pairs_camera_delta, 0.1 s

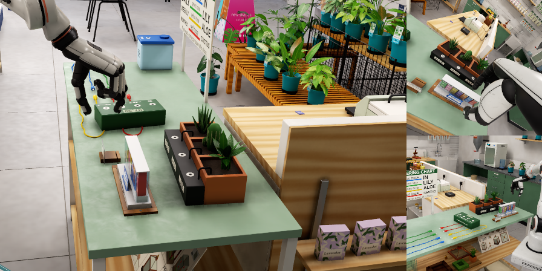R -258 -74 1381, -4 90 43, 97 -8 25, 33, tips 21 29 176, 22 105 178, 9 62 105, -14 57 94, -30 55 85. Base. Camera 773, 7 -91 -41

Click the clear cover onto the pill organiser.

done
